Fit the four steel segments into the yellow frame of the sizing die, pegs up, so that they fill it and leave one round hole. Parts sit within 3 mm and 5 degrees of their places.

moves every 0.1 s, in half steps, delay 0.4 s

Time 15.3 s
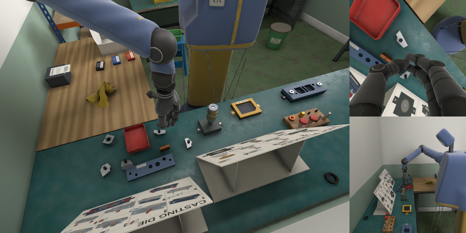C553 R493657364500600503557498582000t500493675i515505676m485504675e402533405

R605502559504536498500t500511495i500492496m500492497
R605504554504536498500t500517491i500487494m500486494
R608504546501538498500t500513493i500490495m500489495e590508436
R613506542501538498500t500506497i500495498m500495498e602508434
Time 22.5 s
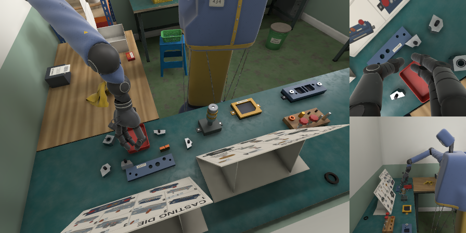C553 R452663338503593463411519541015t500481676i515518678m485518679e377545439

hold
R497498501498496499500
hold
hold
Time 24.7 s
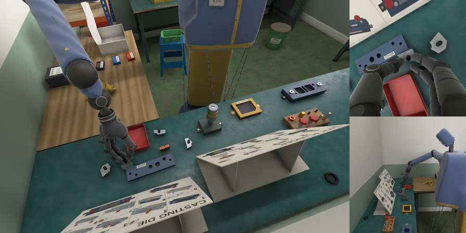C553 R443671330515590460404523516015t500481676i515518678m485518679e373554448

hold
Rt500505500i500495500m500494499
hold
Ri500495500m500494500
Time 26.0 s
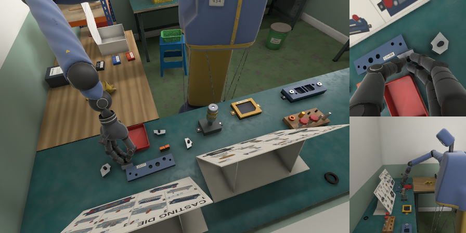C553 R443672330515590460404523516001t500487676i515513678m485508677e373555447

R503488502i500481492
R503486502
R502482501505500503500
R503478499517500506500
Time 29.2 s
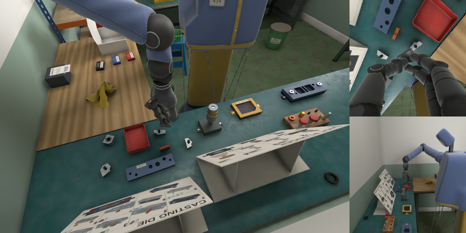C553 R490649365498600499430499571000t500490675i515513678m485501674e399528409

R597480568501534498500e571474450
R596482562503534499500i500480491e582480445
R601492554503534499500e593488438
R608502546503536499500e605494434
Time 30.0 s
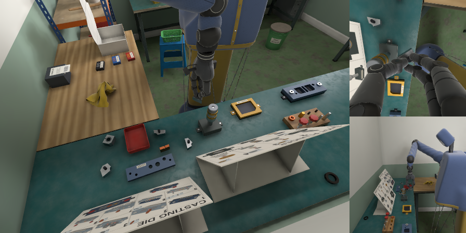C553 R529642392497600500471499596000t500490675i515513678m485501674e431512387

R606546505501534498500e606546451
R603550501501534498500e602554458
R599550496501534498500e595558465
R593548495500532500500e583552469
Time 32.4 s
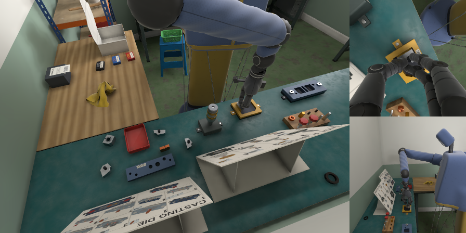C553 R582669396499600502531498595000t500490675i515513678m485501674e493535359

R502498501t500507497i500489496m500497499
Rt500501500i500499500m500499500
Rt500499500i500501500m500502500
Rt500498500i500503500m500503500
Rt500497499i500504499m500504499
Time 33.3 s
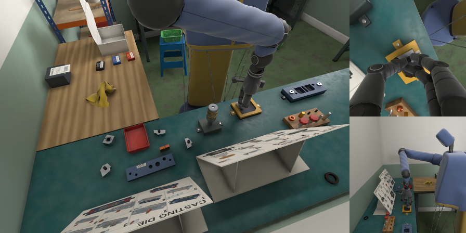C553 R582669396500600500530500595000t500487676i515515679m485503674e494535359

Rm500504502
Rm500503501
hold
hold
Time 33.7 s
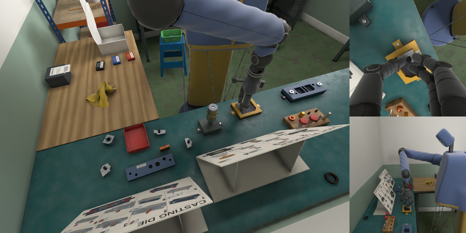C553 R582669396500600500530500595011t500482676i515519678m485511675e494535359

R502474501
R502448501500504500500e486458510
R498420499500514500500e473436516
R495402497500526500500e465430523
R483398489500534500500e448430526
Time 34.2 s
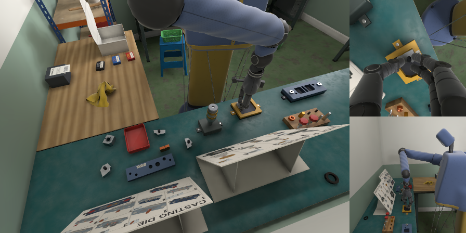C553 R582669396500600500530500595014t500481676i515518678m485518678e494535359

R469408481502536501500
R459422472502538501500
R450436466502540501500
R447452464500538500500
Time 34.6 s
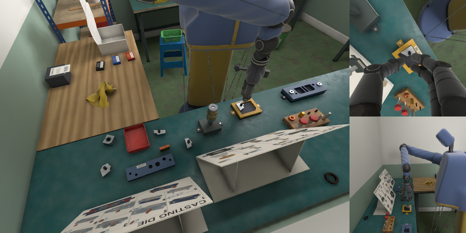C553 R581651395501600500542500591014t500481676i515518678m485518678e490523362

R443466462499538502500
R442478461501538503500e429492526
R444486461501538503500e430496525
R443492462499538502500e435492528
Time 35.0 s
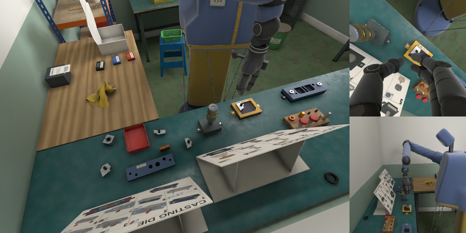C553 R571636389501600500566499575014t500481676i515518678m485518678e474512368

R443494462499538502500e445472534
R443496462500540500500e444474536
R445496463500538500500
R443498462499538502500
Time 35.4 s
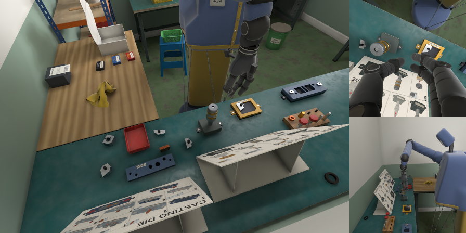C553 R558632380500600500584499555014t500481676i515518678m485518678e459510374

R443498462499538502500
R445498463499538502500
R443498462500538500500e445512527
R443500462500538500500
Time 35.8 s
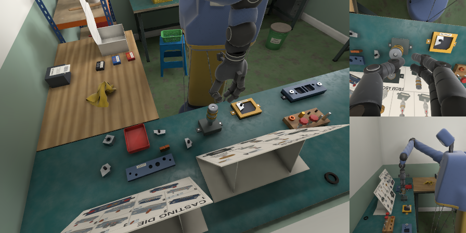C553 R546632372501600500596499529014t500481676i515518678m485518678e447506380

R443504462499538502500
R442512461499538502500
R441518458499538502500
R442530461499538502500e459530517
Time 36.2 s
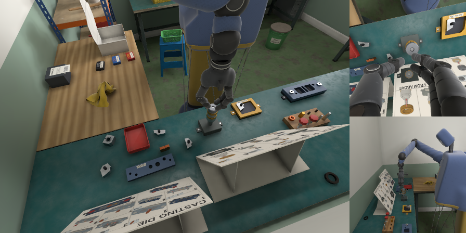C553 R535632365501600501600499504014t500481676i515518678m485518678e436509385

R445542463497540501500e464536513
R453560470497540501500e469548504
R462576474499538502500e478558493
R474592481499534502500e484564488
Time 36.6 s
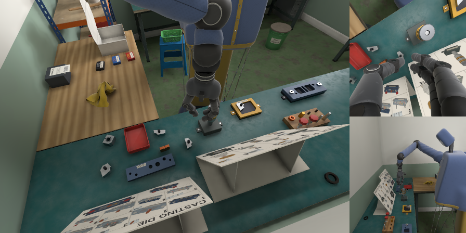C553 R521635355500600501596500473014t500481676i515518678m485518678e426514390

R487596490497530501500e491566485
R497582498497520501500
R501560503498510499500e495558490
R502532504e489544498
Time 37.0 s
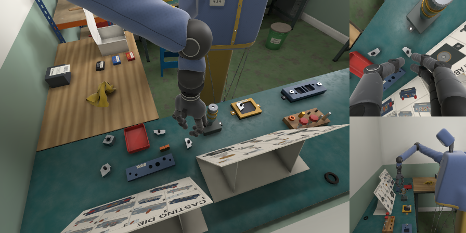C553 R511650348500600501585500447014t500481676i515518678m485518678e421523390

R502510504
hold
hold
hold
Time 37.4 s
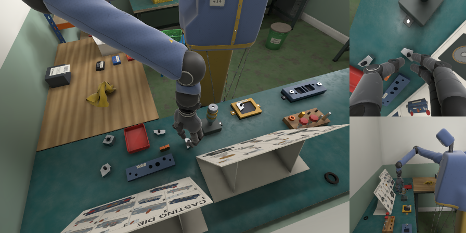C553 R509665347500600501577500437014t500481676i515518678m485518678e420535387

hold
hold
R506500501
R509504501501500503500
R507508500
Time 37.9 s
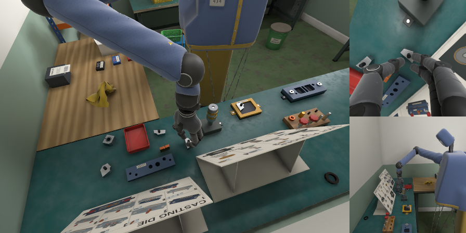C553 R509667347501600500577499437014t500481676i515518678m485518678e419537387

R504514500
R501516503
R501514503
R502510501
R502506501
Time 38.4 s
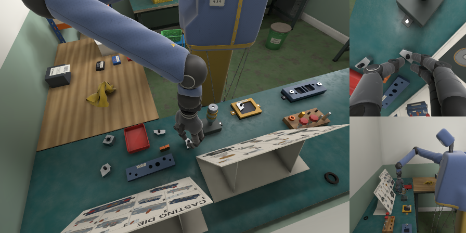C553 R510668347499600500577501437014t500481676i515518678m485518678e421538386

hold
hold
hold
Rt500505500i500496500m500496500
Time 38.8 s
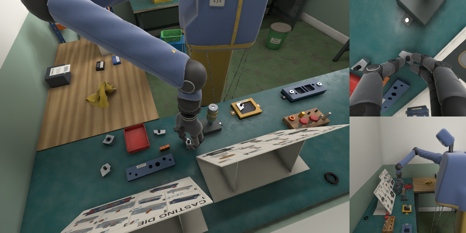C553 R510672347499600500577501437014t500481676i515518678m485518678e421540385

hold
Rt500505500i500496500m500496500
Rt500499500i500496500m500496500
R503498502t500499500i500496500m500496500
Ri500501500m500496500
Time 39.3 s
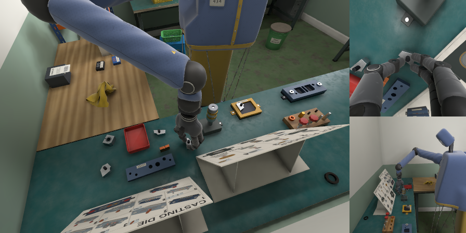C553 R510672347499600500577501437011t500483676i515517678m485516678e421540385

Ri500501500m500495500
Ri500499500m500499500
Rt500508497i500493498m500496498
Rt500515493i500487495m500491495
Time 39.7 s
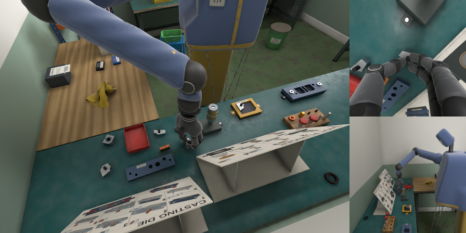C553 R510672347499600500577501437006t500484677i515513678m485512678e421540385

Rt500520490i500484493m500487493
Rt500517492m500490495
R502494501i500483493
R502490501m500495498
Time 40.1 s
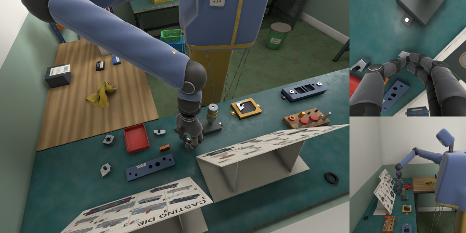C553 R510672347499600500577501437003t500485676i515513678m485509678e422540385

R502480501
R501472503
R502468501
R502472501
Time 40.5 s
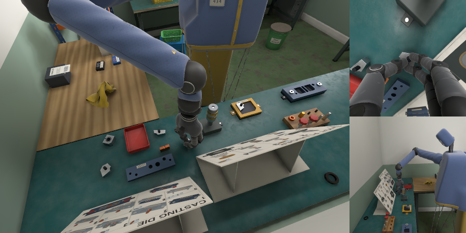C553 R510672347499600500577501437000t500489675i515513678m485501673e421540385

R503480502e498490503
Re498494503
hold
Ri500482492
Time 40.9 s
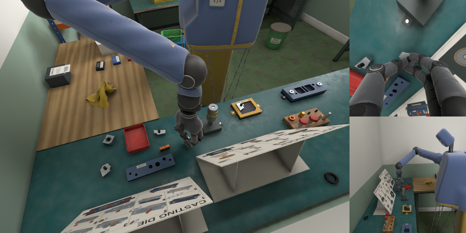C553 R510667347500600500577500437000t500489675i515513678m485501674e421538386

hold
R503484502
R510462504
R533448504500492500500
R567450506500478500500e543466477
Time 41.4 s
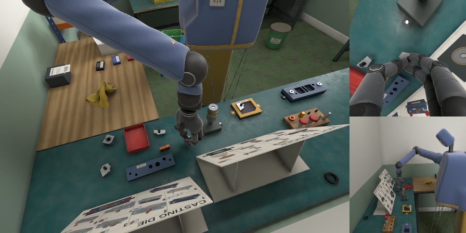C553 R510666347500600500577500437000t500489675i515513678m485501674e421536386

R590462507500468500500e563468464
R594476505500464500500
R588488506501462498500
R580494508501460498500
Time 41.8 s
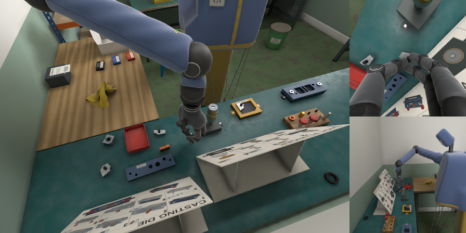C553 R515659347500600500580500440000t500489675i515513678m485501674e422533386

R576494510499460497500e556496471
R572494512499462497500t500514494i500481492e554494475
R568496516499462497500e550498477
R566498523501462498500e549496479
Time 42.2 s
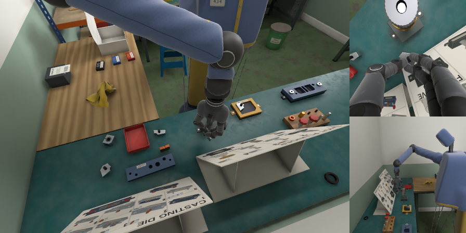C553 R533655348500600500593500463000t500489675i515513678m485501674e436528378

R564498526501462498500
R560496528501462498500
R557496533501462498500
R554496538501462498500
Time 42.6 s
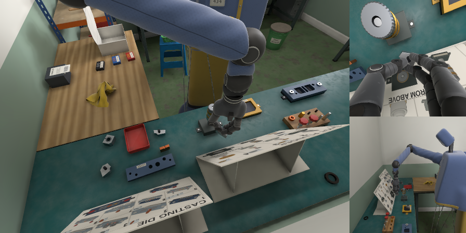C553 R548655351501600500600499491000t500489675i515512678m485501674e449527372

R555496544501462498500i500480491m500494498
R553496547502462497500e540494489
R551498553502460497500
R547498557501462498500
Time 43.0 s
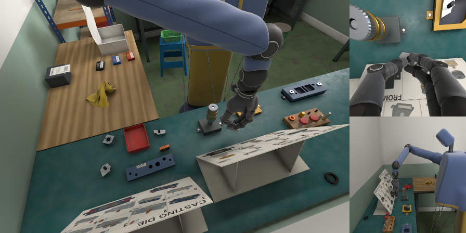C553 R560655357502600502598498519000t500489675i515512678m485501674e460526368

R548498563501462498500
R550500567501462498500
R552506575501462498500e560502488
R556514580503464499500e568506486
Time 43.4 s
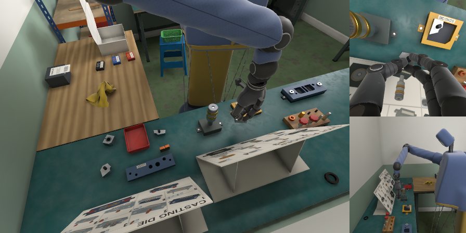C553 R571655367503600503589496546000t500489675i515512678m485500674e470524365

R549526569503472499500e563520485
R532538543501484498500
R513534520501494498500
R503518507
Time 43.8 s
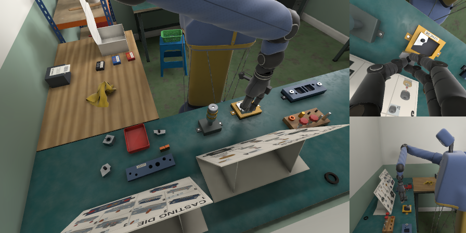C553 R580656379503600504575495566000t500489675i515512678m485500674e481524363

R501502503500500500500
R502496504
hold
hold
